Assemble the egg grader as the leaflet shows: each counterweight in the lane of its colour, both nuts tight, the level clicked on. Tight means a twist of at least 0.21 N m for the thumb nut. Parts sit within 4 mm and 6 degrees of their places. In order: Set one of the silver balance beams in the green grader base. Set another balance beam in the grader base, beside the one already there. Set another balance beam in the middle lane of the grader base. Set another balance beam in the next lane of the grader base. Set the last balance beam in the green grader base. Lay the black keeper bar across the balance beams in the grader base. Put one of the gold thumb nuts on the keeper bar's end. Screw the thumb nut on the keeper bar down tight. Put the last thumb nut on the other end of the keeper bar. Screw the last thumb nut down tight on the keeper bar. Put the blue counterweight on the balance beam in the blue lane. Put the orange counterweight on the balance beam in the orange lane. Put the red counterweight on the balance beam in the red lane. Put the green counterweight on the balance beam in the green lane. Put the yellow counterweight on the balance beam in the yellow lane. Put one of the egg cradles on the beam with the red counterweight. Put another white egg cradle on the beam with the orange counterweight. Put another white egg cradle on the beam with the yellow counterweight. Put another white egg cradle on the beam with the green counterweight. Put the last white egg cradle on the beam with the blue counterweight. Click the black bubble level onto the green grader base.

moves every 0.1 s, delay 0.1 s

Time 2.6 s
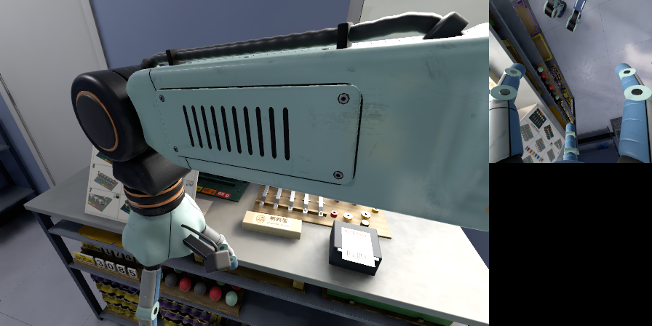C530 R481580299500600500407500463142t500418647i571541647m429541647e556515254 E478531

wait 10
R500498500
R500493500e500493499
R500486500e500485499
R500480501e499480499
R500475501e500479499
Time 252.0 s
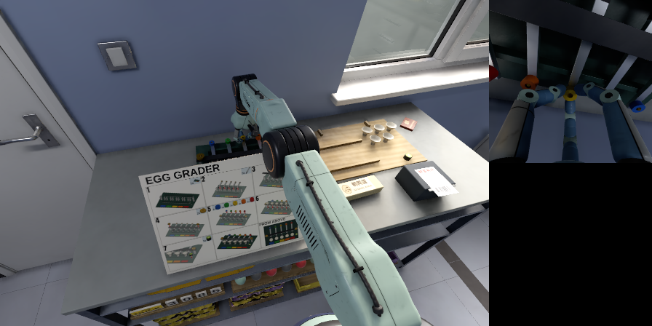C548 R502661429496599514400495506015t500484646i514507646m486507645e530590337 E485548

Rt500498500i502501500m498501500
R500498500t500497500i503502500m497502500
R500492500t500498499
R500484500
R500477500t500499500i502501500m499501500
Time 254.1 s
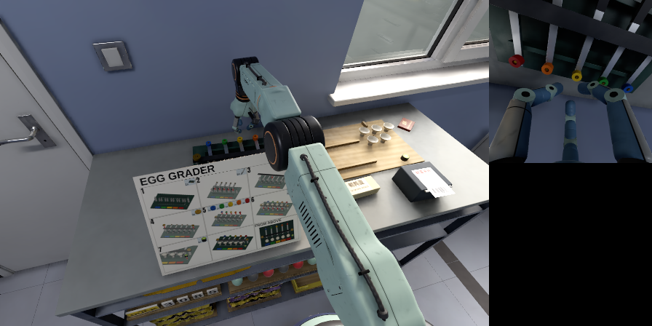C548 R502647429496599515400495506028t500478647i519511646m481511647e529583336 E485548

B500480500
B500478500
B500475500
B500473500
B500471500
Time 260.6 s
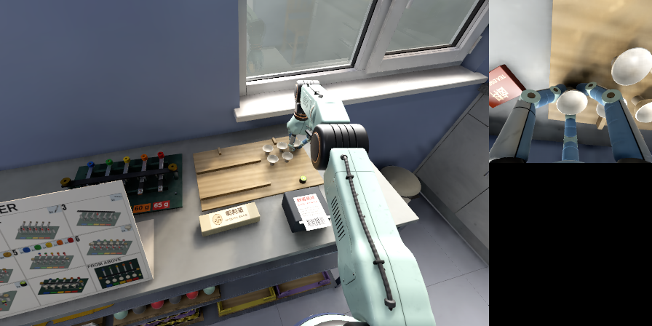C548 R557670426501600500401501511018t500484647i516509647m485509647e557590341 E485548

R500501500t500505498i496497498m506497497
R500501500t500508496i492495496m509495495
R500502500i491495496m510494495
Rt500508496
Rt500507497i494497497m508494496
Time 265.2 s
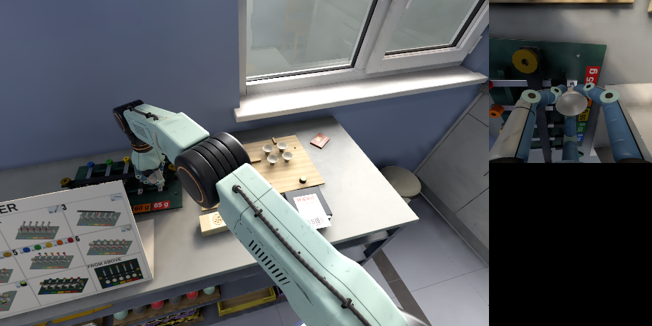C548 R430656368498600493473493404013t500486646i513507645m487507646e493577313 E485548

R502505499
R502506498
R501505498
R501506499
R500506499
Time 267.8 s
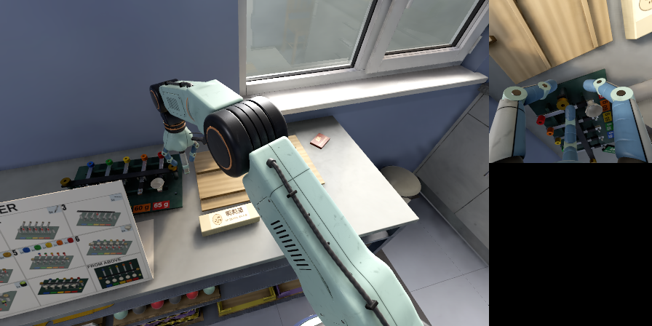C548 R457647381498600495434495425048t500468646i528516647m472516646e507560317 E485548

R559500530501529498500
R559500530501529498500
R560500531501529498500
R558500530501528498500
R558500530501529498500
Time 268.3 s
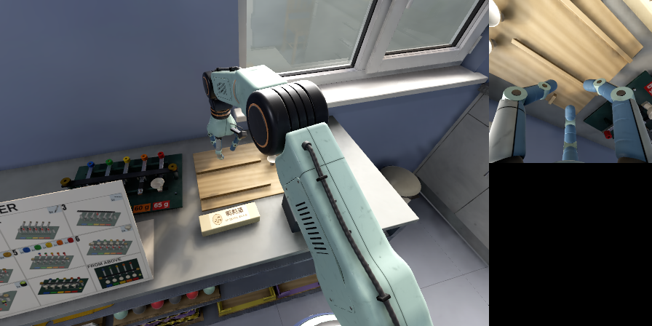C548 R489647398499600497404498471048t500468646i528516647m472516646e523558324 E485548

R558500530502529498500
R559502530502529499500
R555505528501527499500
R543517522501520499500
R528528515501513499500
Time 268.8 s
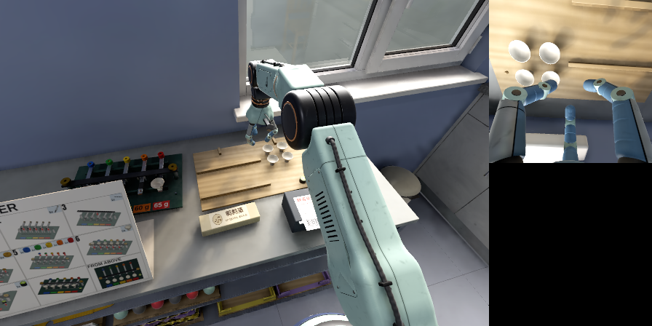C548 R520648414500600499403500524048t500468646i528516647m472516646e538565332 E485548

R512527507501506499500
R503521502501502500500
R500511500
hold
hold
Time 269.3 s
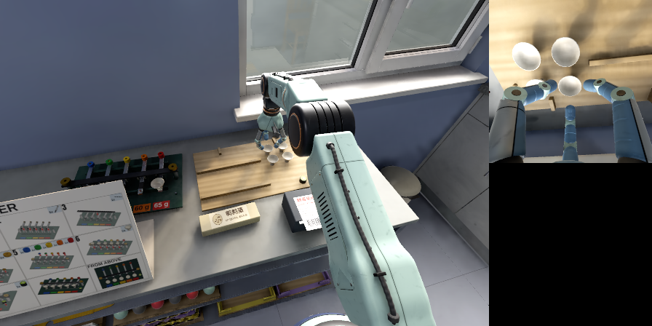C548 R527659418500600500407500536048t500468646i528516647m472516646e541573336 E485548

hold
R500506499
R500513499
R500517499
R500517500
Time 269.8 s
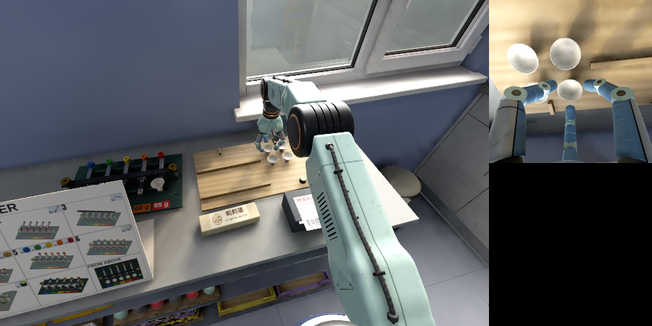C548 R527663418500600500407500536048t500468646i528516647m472516646e541574336 E485548

R500516500
R500513500t500505500i495497500m505498500
R500508500t500511500i489494500m510495500
R500503500t500511500m510495500
R500501500t500511500i489494500m510494500
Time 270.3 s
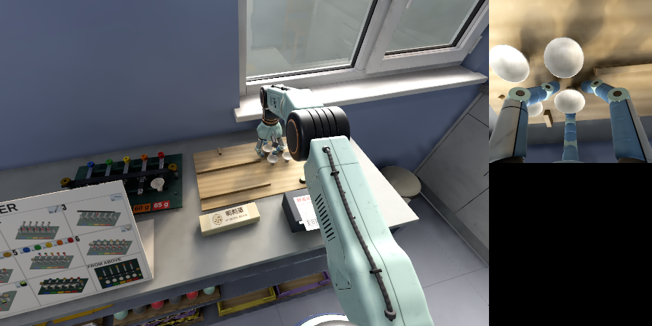C548 R527669418500600500407500536035t500475646i522512647m477513646e541578337 E485548

R500501500t500509500i495497499m509495500
Rt500504500i495497499m504498500
R500501500t500504500i497498500m504497500
R500502500t500502499i495497498m504498498
Rt500504498i494496497m506496497
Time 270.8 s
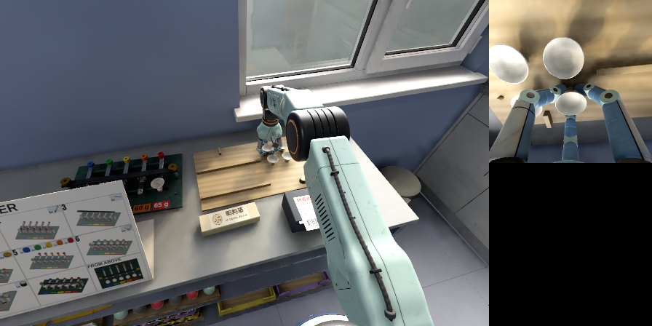C548 R527670418500600500407500536016t500484647i514508647m485508647e541578337 E485548

Rt500503498i495497497m505497497
R500501500t500504498i494497497m505497497
Ri493497497m506497497
R500501500t500504498
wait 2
R500493500
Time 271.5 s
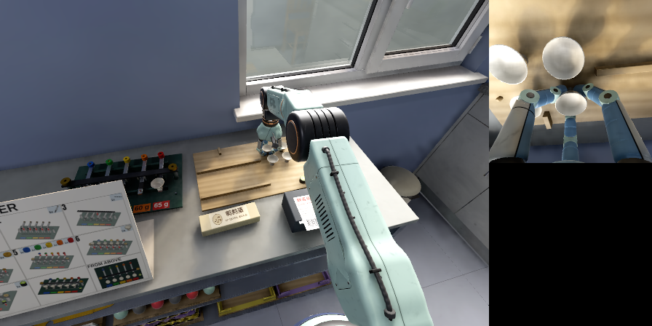C548 R527670418500600500407500536014t500485646i512507646m486508646e541578337 E485548

R500483500t500505498i493496496m507496496
R500471500
R498462499
R489456495499495500500m507497497
R477458489499490500500
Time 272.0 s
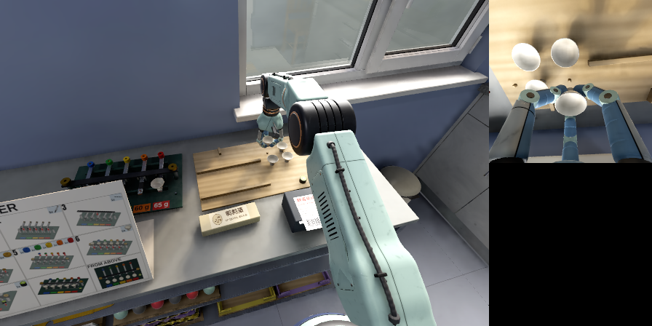C548 R527657417500600500406500535013t500485646i512507646m487507645e541572336 E485548

R461473482499483500500
R450490476499478500500
R445498474498475501500t500504498i494496497m506497497
R445499475498475501500
R445500475499476501500
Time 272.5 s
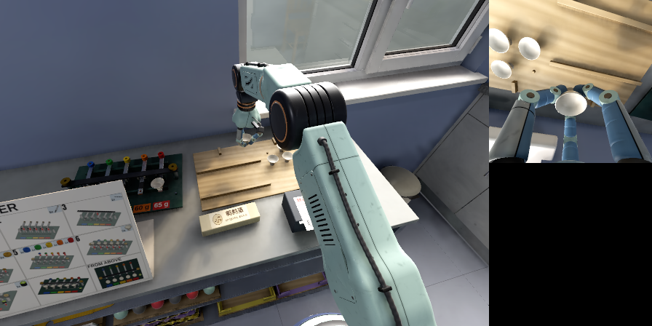C548 R503647406500600498400500498013t500485646i512507646m487508646e531561329 E485548

R445501474499476501500
R444500474499475502500
R445500474499475502500
R445500474499475502500
R444501473499475502500
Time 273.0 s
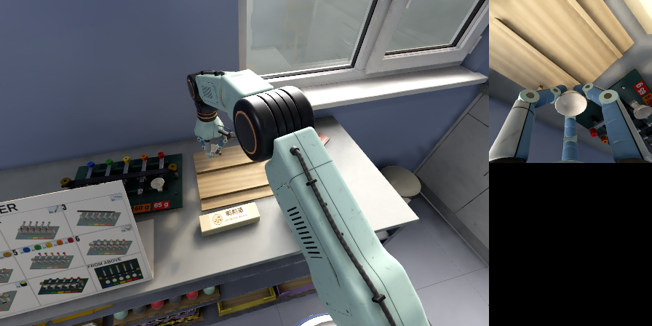C548 R473647391499600497412498453013t500485645i512507646m487508646e517560322 E485548

R444501474499475502500
R444500474499475502500
R445500475499476502500
R447500475499477502500
R455500479499480502500
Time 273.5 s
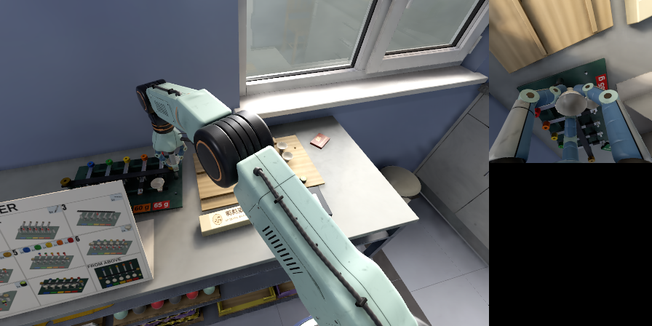C548 R443647377498600494442495419013t500485645i512507646m487508646e501567317 E485548

R463501483500484502500t500505498i492496496m507496497
R473501487500488502500t500506497i491495495m508495496
R482500491500492502500t500505498i492496496m507496497
R491500496500496501500t500504499i494497497m505497498
hold
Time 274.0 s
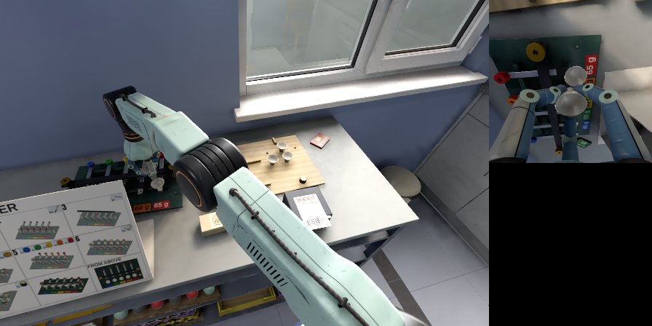C548 R427647369497600494464493407013t500485645i512507645m487507646e491580313 E485548

hold
Rt500504498i494496497m506497497
hold
B499505500
B498513500
B496521500
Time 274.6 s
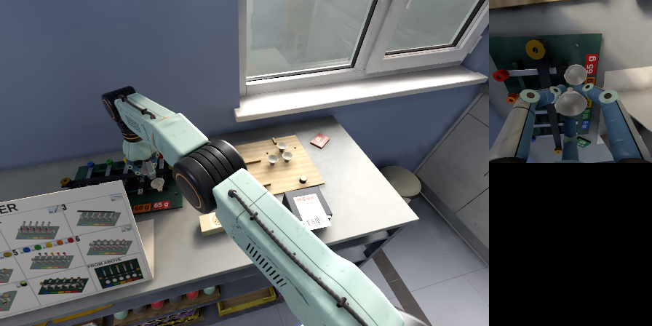C548 R426647369497600494464493407013t500485646i512507646m486507646e490581313 E485548

B495525500
B495524500
B497518500
B499509500
hold
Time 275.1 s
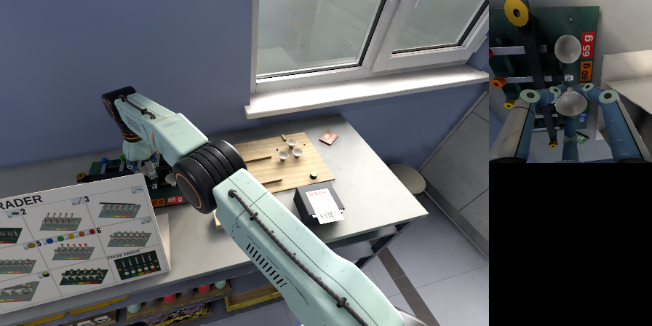C548 R427647369497600494464493407013t500485646i512507646m486507646e492581313 E485548

hold
hold
hold
hold
hold
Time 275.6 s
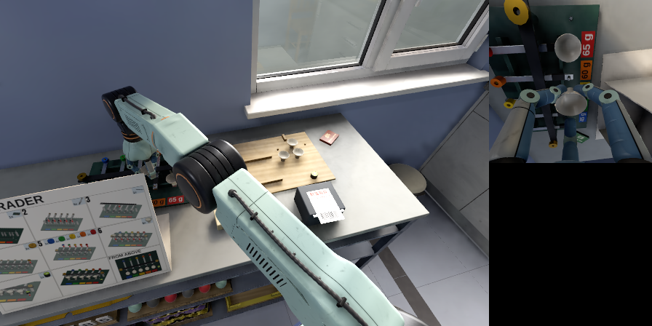C548 R427647369497600494464493407013t500485646i512507646m486507646e491581313 E485548

hold
R500505500
R500511500
R500516500
R500518501499500500500
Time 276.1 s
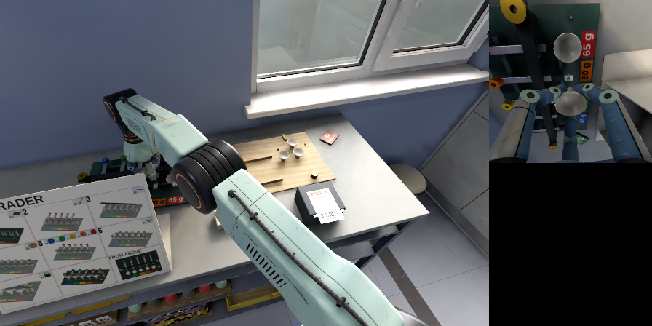C548 R427649369497600494464493407013t500485646i512507646m486507646e491581313 E485548

R500516500
R500512500
R500506500
hold
hold
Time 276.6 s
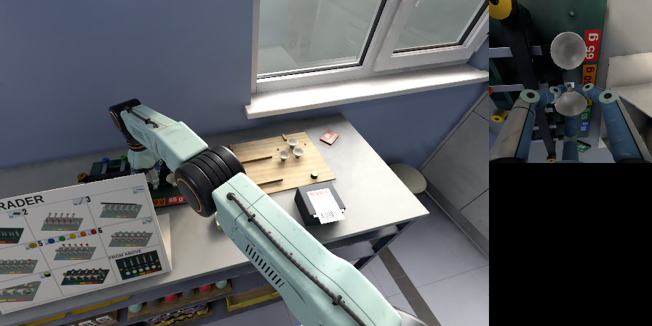C548 R427656369497600493464492407013t500485646i512507646m486507646e490585314 E485548

hold
R500501500m506498497
R500503500
R500505500
R500506500
R500506500
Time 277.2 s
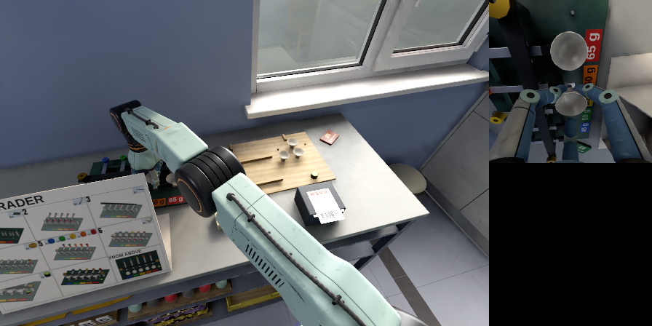C548 R427658369497600493464492407013t500485646i512507646m487508646e490586314 E485548

R500506500
R500506500
R500506500
R500506500
R500504500
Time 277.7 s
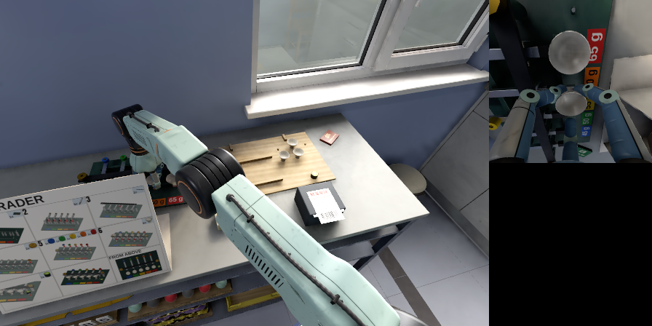C548 R427661369497600493464492407013t500485646i512507646m487508646e490587314 E485548

hold
hold
Rt500503499i496497498m503498499
R500499500t500501500i499499500m501500500
Rt500498500i501501500m499501500
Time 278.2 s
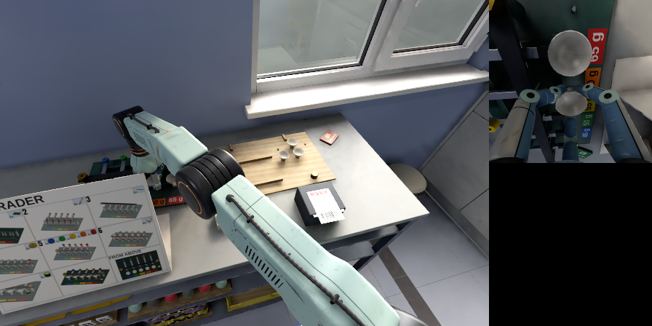C548 R427662369497600493464492407014t500485646i513507646m486508646e490587314 E485548

R500499500t500496500i503502500m497502500
R500499500t500493500i507504500m494503500
R500497500t500483500i516509500m485508500
R500491500i514508500m487507500
R501483500t500496500i505503500m496502500
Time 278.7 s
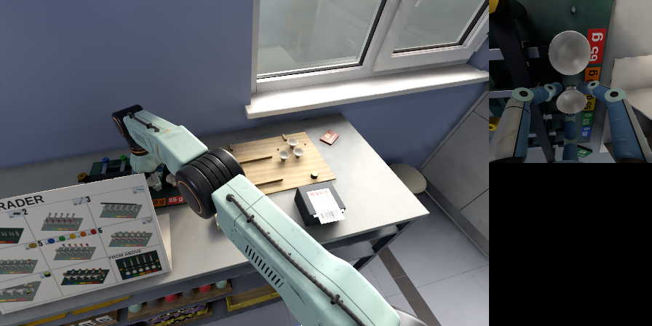C548 R427660369497600493464492407037t500473646i523513646m477513646e490587314 E485548

R503472501500502500500t500498500i503502500m497502500
R509466504500504500500t500499501
R527475512500511499500
R546488520500517498500
R556495525501521498500
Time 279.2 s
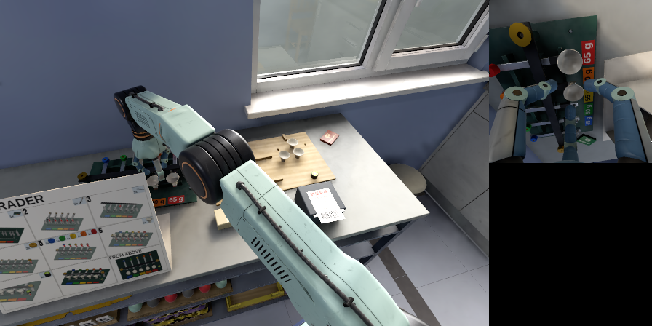C548 R435648373497600493453493412049t500468647i528516646m472516646e494576314 E485548

R556498525501522498500
R556500525501522498500
R557500526501522498500
R556499526501522498500
R556500525501522498500
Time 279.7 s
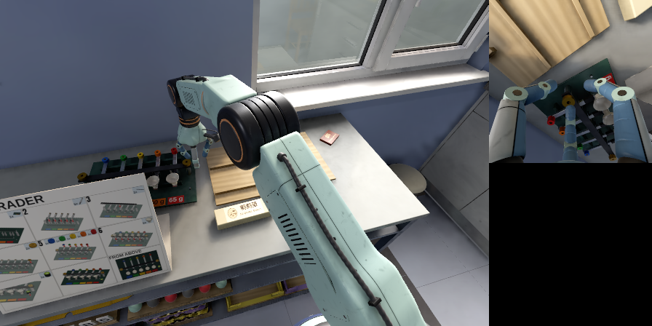C548 R466647387498600496422496438049t500468647i528516646m472516646e511560319 E485548

R557500525501523498500
R557500526501522499500
R557500526501522499500
R558500526501522499500
R557500525501522499500
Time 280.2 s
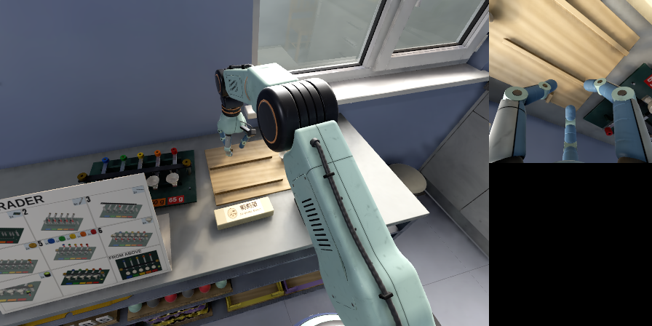C548 R496647402498600498403498476049t500468647i528516646m472516646e526557325 E485548

R557500525501523499500
R556500525501522499500
R555500525501522499500
R556500526502522499500
R556501526502522499500
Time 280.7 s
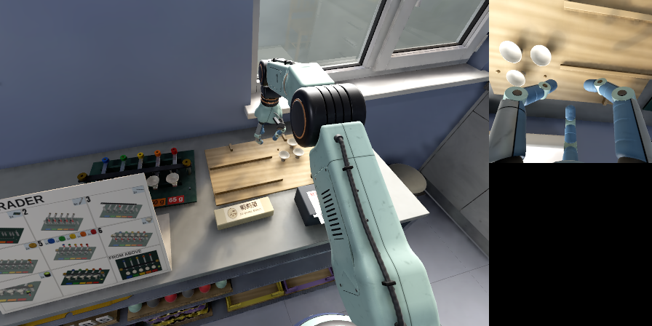C548 R527647416499600500402499518049t500468647i528516646m472516646e540563332 E485548

R556503525501522499500
R551507522501520499500
R537518516501514500500
R522527510501508500500
R510527505500504499500
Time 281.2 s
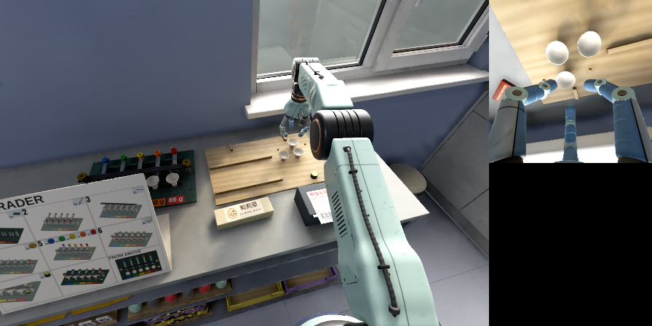C548 R553652427500600502413499550049t500468647i528516646m472516646e554580339 E485548

R502520502
R499511501500500500500
hold
hold
hold
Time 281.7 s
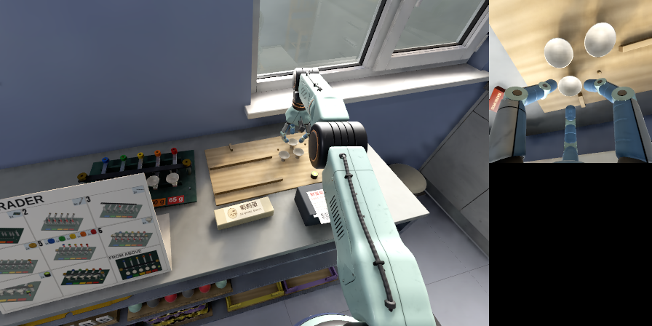C548 R554659428500600502414499552049t500468647i528516646m472516646e555589340 E485548

R500506499
R501512499
R501516499
R500517499499500500500
R499516500
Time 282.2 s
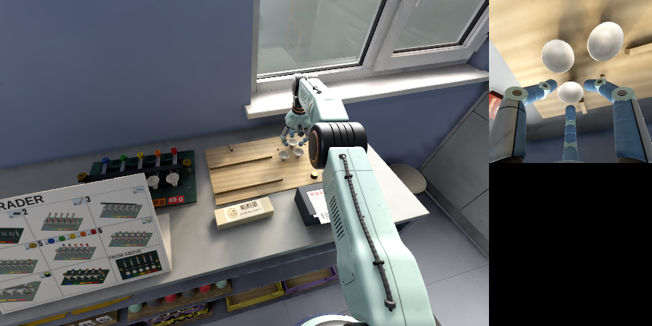C548 R554665427500600501414499552049t500468647i528516646m472516646e555589341 E485548

R500514500t500507500i496498501m504497501
R500508500t500513500i490495501m510494501
Rt500513500i490494500m510494500
R500501501t500512500i489493500m512494500
R500501501t500506499i494497499m506497499
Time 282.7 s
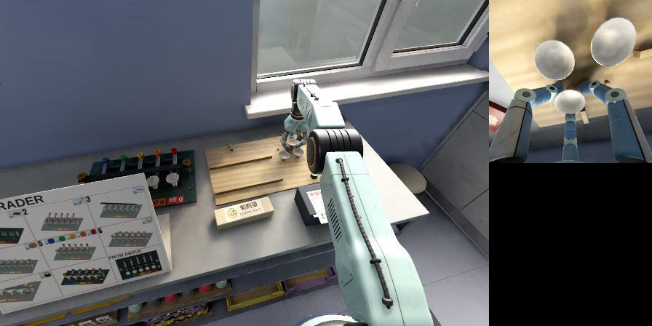C548 R554669428500600501414500552028t500480647i520511647m480511647e555594341 E485548

R500502500t500505500i495497500m505497500
Rt500502499i497499499m503498499
R500501500t500505498i494496497m506496497
Rt500508496i490494495m510494495
R500501500t500508496i490494494m510494494
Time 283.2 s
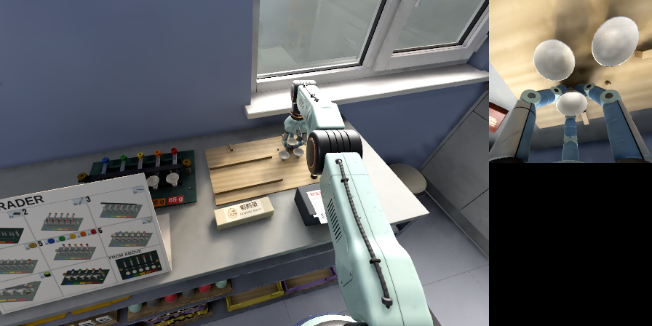C548 R554670428500600501414500552014t500486646i514508646m486508646e555595341 E485548

R500501500i491495495
hold
Ri492496496
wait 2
R500492500
R500483500
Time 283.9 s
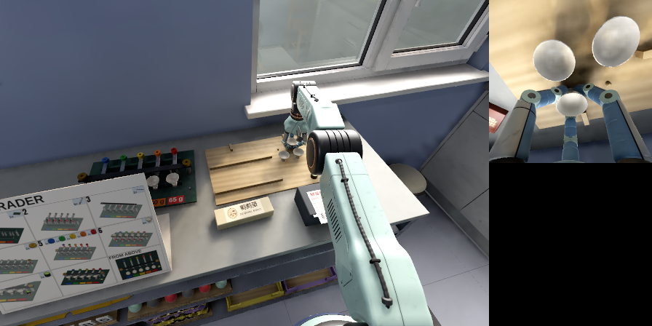C548 R554670427500600501414500552012t500487646i513507645m487508646e555595341 E485548

R500471500
R498463499500499500500
R489456495500495500500
R476457488499488500500
R461472479499481500500
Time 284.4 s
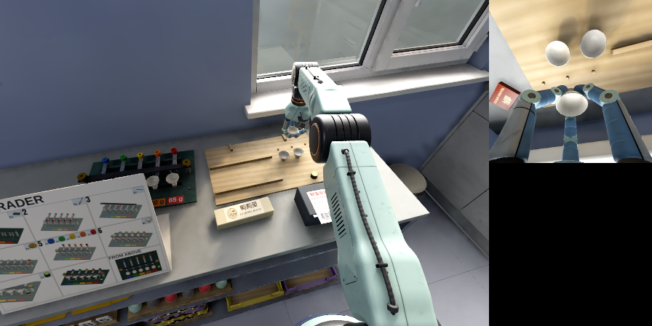C548 R551652426500600501412499547012t500487646i513507645m487508646e554583339 E485548

R451490474499476501500
R445498471498473501500
R445500472498472501500
R445500472498472501500
R445500471499472501500
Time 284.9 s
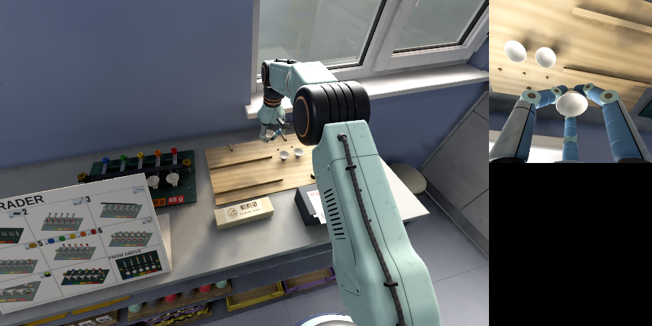C548 R524647412499600499400499501012t500487646i513507645m487508646e541561331 E485548

R445500471499473502500t500507497m508494495
R445499471498473502500
R445499472498473502500
R445500471499472502500
R445500471499472502500
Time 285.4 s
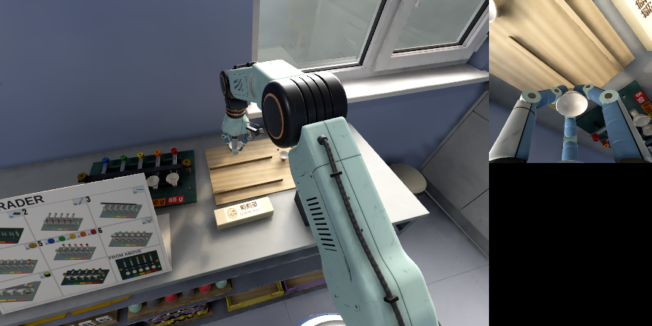C548 R494647396498600496413496451013t500487646i512507645m487507645e527554324 E485548

R445500472499473502500
R445500472499473503500
R448500473499474503500
R455500477499478502500
R463501481500482502500
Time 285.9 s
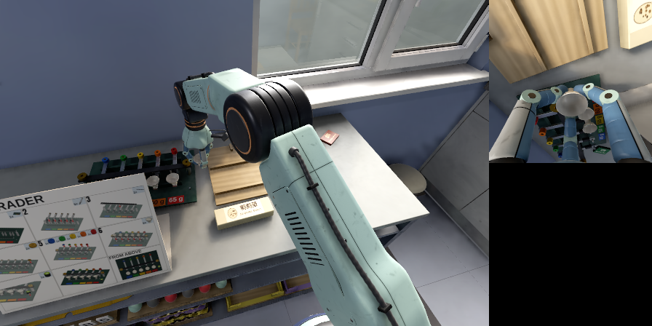C548 R465647380497600494447493415012t500487646i512507645m487507645e514554317 E485548

R473500486500486502500
R483500491500491502500
R492500496500496501500
hold
hold
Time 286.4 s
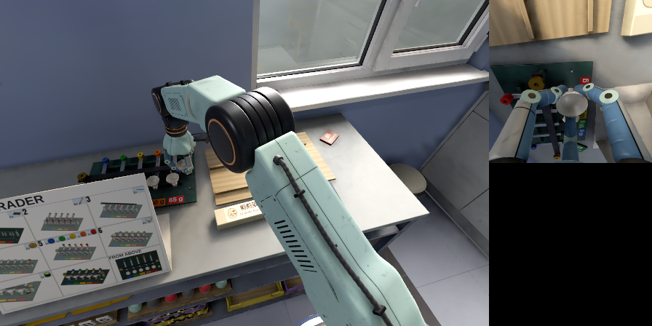C548 R454647375496600493464492407012t500487646i512507645m487507645e507556314 E485548

R500500500
hold
B500503500
B501508500
B501515500
B502520500
B502525500
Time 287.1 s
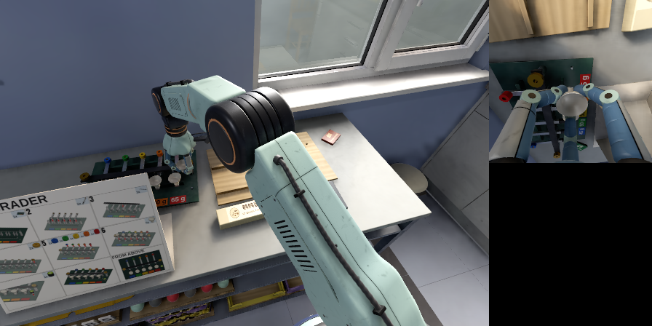C548 R454647374496600493464492407012t500487646i512507645m487507645e507556314 E485548

B503529499
B503533499
B503535500
B503535500
B503535499
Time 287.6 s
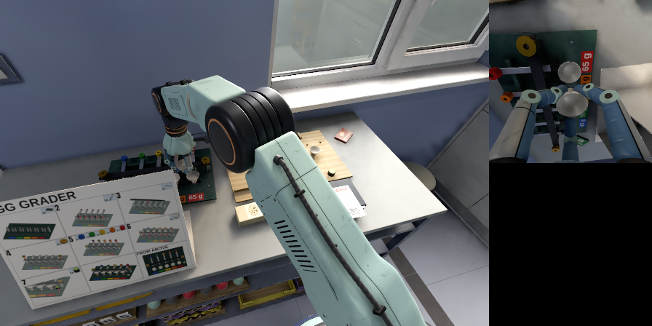C548 R454647375496600493464492407012t500487646i512507645m487507645e507556314 E485548

B503534499
B503532500
B502529500
B502525500
B502520500
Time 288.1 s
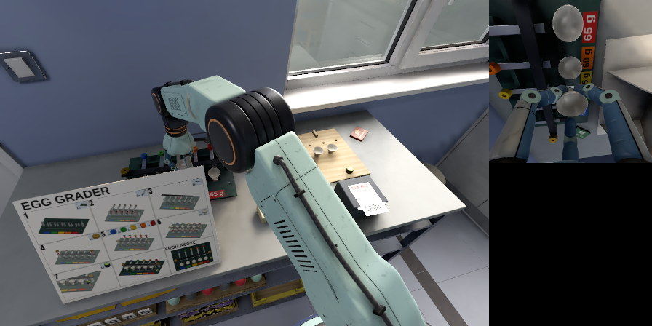C548 R455647375496600493464492407012t500487646i512507645m487507645e508556314 E485548

B501514500
B500508499
hold
Rt500508496i493496496m508493495
hold
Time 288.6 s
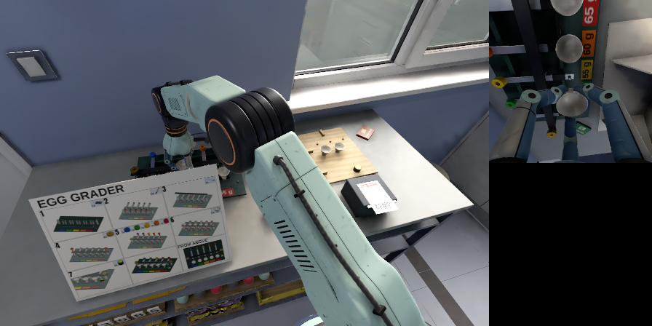C548 R455647375496600493464492407012t500487646i512507645m487507645e508556315 E485548

hold
hold
hold
hold
R500505500
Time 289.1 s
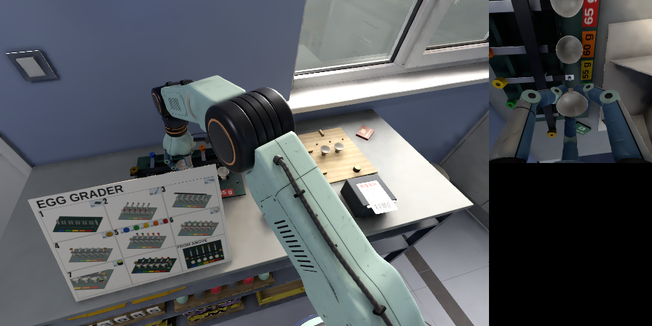C548 R454647375496600493464492407012t500487646i512507645m487507645e507556315 E485548

R499511499
R498516499
R497518499
R498515500500499500500
R498511500
